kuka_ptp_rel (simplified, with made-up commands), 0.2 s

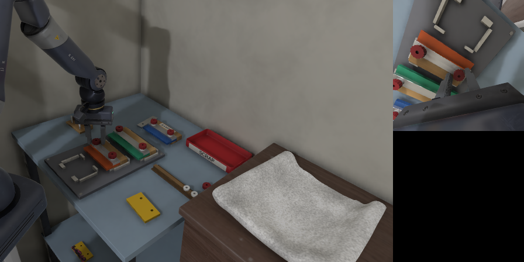R joints 22 33 108 0 40 142, 395 -134 57, 0 0 -100, -27 96 0, 33. Torso joints 531. Camera -380 -543 652, 84 9 -53, 17 -98 10

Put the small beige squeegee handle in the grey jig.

PTP_REL {A1 -0.18, A2 -1.40, A3 -0.21, A4 0.00, A5 1.61, A6 0.19}
